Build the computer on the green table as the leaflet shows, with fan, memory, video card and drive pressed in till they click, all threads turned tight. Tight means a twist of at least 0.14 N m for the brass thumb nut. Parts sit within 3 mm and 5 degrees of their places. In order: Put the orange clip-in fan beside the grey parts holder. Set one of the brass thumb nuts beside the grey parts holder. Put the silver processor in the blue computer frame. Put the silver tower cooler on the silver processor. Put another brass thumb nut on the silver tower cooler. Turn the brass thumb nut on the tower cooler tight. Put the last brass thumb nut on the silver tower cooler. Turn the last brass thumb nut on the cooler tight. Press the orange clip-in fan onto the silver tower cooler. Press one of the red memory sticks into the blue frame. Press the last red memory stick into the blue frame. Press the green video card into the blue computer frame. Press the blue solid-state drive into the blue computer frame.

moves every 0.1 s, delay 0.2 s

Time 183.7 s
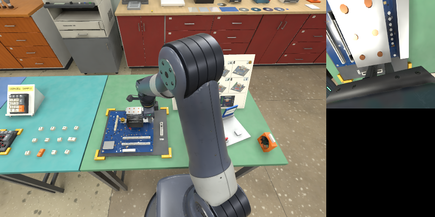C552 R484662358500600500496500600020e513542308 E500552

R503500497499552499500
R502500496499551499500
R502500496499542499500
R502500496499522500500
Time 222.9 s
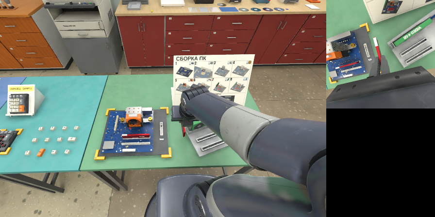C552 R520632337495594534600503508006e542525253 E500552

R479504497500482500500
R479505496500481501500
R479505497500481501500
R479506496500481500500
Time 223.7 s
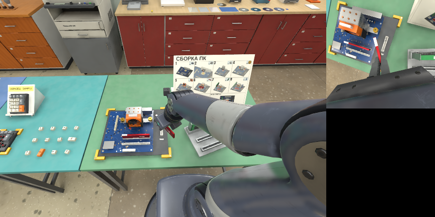C552 R501636334478594526579502561006e540525261 E500552

R478508495500481501500
R478508494500482502500
R479508494500482502500
R479508494501481502500
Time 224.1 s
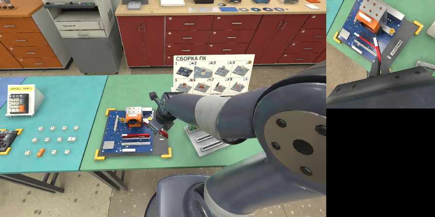C552 R491640332470594519558502581006e536525268 E500552

R478508494501481503500
R478508495501482503500
R479508495502482503500
R479508494502482504500
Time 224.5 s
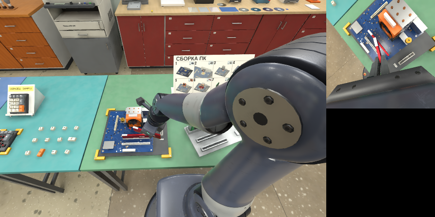C552 R481644330463593510533503594006e532526276 E500552

R479509494502483505500
R483514496502486504500
R488520497501490503500
R494521498501494502500
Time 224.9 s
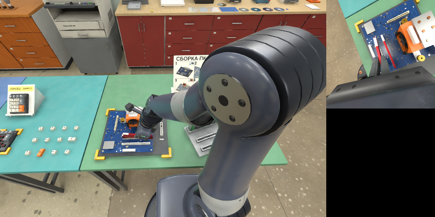C552 R471648327457590502506501600006e526528283 E500552

R499517500
R502509500500500500500
R502503500
hold
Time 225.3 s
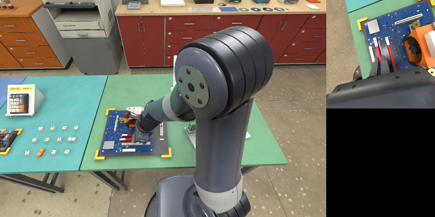C552 R468657326455589498496500600006e520532291 E500552

hold
hold
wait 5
R500501500
R500504500
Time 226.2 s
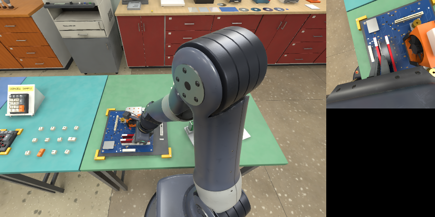C552 R468658326455589498496500600006e519532292 E500552

R501504500500501501500
R501503500
R501502500501500500500
R501503499
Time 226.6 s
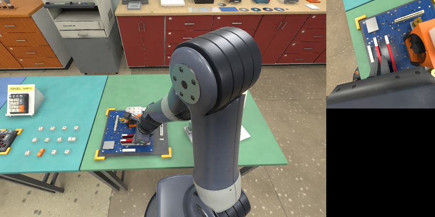C552 R468659326455589499497500600006e518533293 E500552

R500504500
R500505500
R501505500
hold
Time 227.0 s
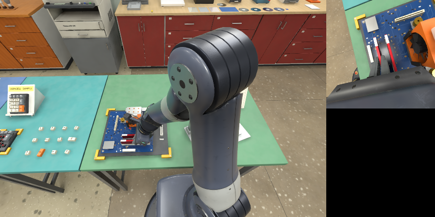C552 R468660327455589499496499600006e518533294 E500552

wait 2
R500504500
R500506500
R500508500
R500510500
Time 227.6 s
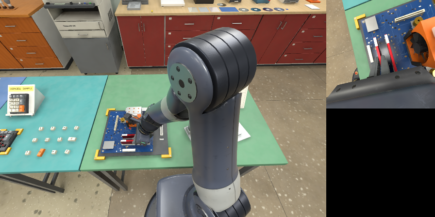C552 R468661327454589499496499600006e517534295 E500552

R500511500
hold
hold
R500506500
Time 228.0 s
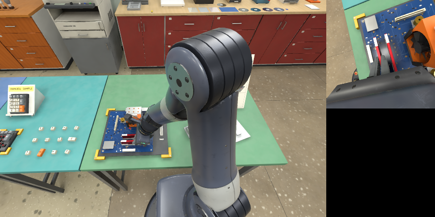C552 R468662327454589499496499600006e516534296 E500552

R500503500
R500500500
R500498500
hold
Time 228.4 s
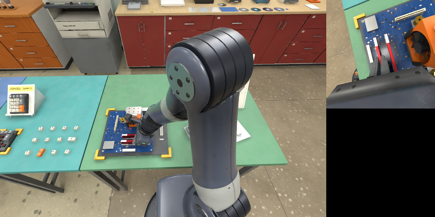C552 R468661327454589499496499600006e517534295 E500552

hold
hold
R501502500
R501505500
R500508500
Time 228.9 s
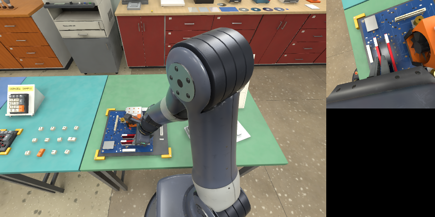C552 R468662326454589499496499600006e517534295 E500552

R500510500
hold
hold
R500507500
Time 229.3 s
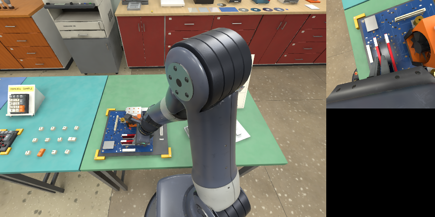C552 R468662327454589499496499600006e516534296 E500552

R500504500
R500502500
R500501500
hold
R500500500
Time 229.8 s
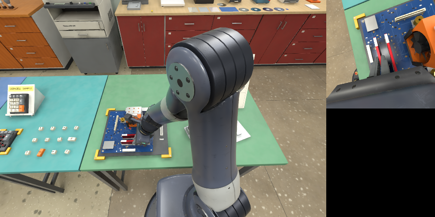C552 R468662327454589499496499600006e517534295 E500552

hold
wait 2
R500500500500500500510
hold
hold
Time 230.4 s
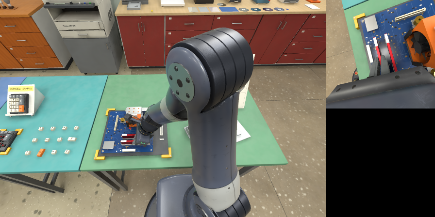C552 R468662326454589499496499600006e517534295 E500552

R501500499
hold
hold
hold
R502489500500500499500
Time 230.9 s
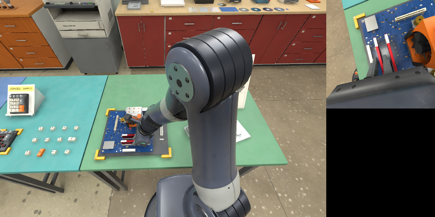C552 R468662326454589499496499600016e517534295 E500552

R505479502501500499520
R515477508505500497500
R527481515509499494500
R536484521512499492500
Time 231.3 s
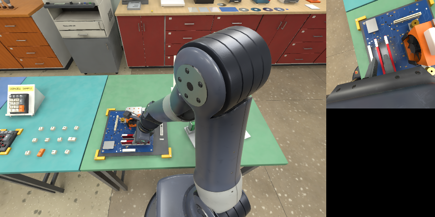C552 R469656327456590500496498600026e520532291 E500552

R541488524514499490500
R543489525515498489500
R545489526514498489500
R547490524511498490500
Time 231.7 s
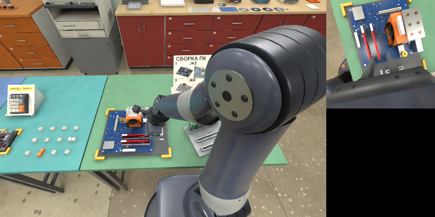C552 R485649337467593517493480598036e528528283 E500552

R549491522508497491500
R551491519504496492500
R552493515500495494500
R553495510495494496500
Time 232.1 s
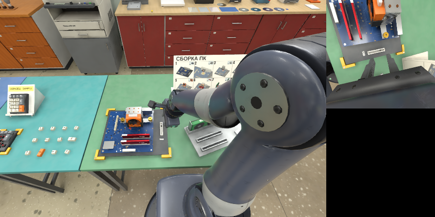C552 R508644348479593529484467593036e536526277 E500552

R552497507491493497500
R550499504487492499500
R550500501485492501500
R548499500485493502500
